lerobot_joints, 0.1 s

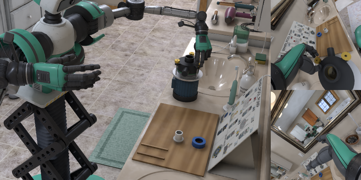R joints 20 51 40 117 -80 67 -111, 426 -334 585, 31 95 -4, 95 -31 6, 96, tips 15 -12 123, 21 106 124, 4 106 125, -13 107 122, -28 104 102. L joints 95 80 -95 62 128 -78 -81, 461 540 227, 0 1 -100, -54 84 0, 34, tips 16 -23 124, 23 -71 126, 6 -72 125, -10 -40 63, -22 -40 56. Torso joints 284. Base. Camera 1015 -1106 1077, -41 75 -51, 87 50 4
{"right_j1.pos": 20.3, "right_j2.pos": 51.2, "right_j3.pos": 39.6, "right_j4.pos": 116.9, "right_j5.pos": -80.2, "right_j6.pos": 67.4, "right_j7.pos": -111.5, "right_grip.pos": 100, "right_thumb_x.pos": 15.0, "right_thumb_y.pos": -12.0, "right_thumb_z.pos": 123.1, "right_index_x.pos": 21.1, "right_index_y.pos": 105.6, "right_index_z.pos": 124.2, "right_middle_x.pos": 3.9, "right_middle_y.pos": 106.3, "right_middle_z.pos": 125.3, "right_ring_x.pos": -12.5, "right_ring_y.pos": 106.7, "right_ring_z.pos": 121.6, "right_little_x.pos": -28.1, "right_little_y.pos": 104.4, "right_little_z.pos": 102.2, "left_j1.pos": 95.2, "left_j2.pos": 79.9, "left_j3.pos": -94.7, "left_j4.pos": 61.6, "left_j5.pos": 128.4, "left_j6.pos": -78.1, "left_j7.pos": -80.7, "left_grip.pos": 35, "left_thumb_x.pos": 15.8, "left_thumb_y.pos": -22.8, "left_thumb_z.pos": 124.0, "left_index_x.pos": 23.5, "left_index_y.pos": -71.3, "left_index_z.pos": 125.6, "left_middle_x.pos": 6.1, "left_middle_y.pos": -71.8, "left_middle_z.pos": 125.2, "left_ring_x.pos": -9.8, "left_ring_y.pos": -40.4, "left_ring_z.pos": 63.1, "left_little_x.pos": -21.5, "left_little_y.pos": -40.2, "left_little_z.pos": 55.8, "t1.pos": 284.3, "forward.pos": 0.0, "left.pos": 0.0, "turn_left.pos": 0.0}

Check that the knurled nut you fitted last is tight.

{"right_j1.pos": 20.3, "right_j2.pos": 51.2, "right_j3.pos": 39.6, "right_j4.pos": 116.9, "right_j5.pos": -80.2, "right_j6.pos": 67.4, "right_j7.pos": -111.5, "right_grip.pos": 100, "right_thumb_x.pos": 14.9, "right_thumb_y.pos": -12.0, "right_thumb_z.pos": 123.1, "right_index_x.pos": 21.1, "right_index_y.pos": 105.6, "right_index_z.pos": 124.3, "right_middle_x.pos": 3.9, "right_middle_y.pos": 106.3, "right_middle_z.pos": 125.3, "right_ring_x.pos": -12.6, "right_ring_y.pos": 106.7, "right_ring_z.pos": 121.6, "right_little_x.pos": -28.1, "right_little_y.pos": 104.3, "right_little_z.pos": 102.2, "left_j1.pos": 95.2, "left_j2.pos": 79.9, "left_j3.pos": -94.7, "left_j4.pos": 61.6, "left_j5.pos": 128.4, "left_j6.pos": -78.1, "left_j7.pos": -80.7, "left_grip.pos": 35, "left_thumb_x.pos": 15.9, "left_thumb_y.pos": -22.5, "left_thumb_z.pos": 124.0, "left_index_x.pos": 23.4, "left_index_y.pos": -71.1, "left_index_z.pos": 125.2, "left_middle_x.pos": 6.1, "left_middle_y.pos": -71.6, "left_middle_z.pos": 125.2, "left_ring_x.pos": -9.8, "left_ring_y.pos": -40.5, "left_ring_z.pos": 65.5, "left_little_x.pos": -21.7, "left_little_y.pos": -40.1, "left_little_z.pos": 59.1, "t1.pos": 284.3, "forward.pos": 0.0, "left.pos": 0.0, "turn_left.pos": 0.0}
